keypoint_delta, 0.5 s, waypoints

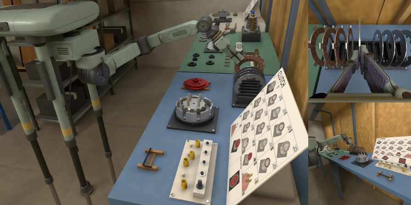R 393 445 1194, 68 71 -20, -29 0 -96, 2. Base. Camera 605, -4 49 87, 100 8 0

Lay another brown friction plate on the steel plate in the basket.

R373439537490502469493495478 B500500500
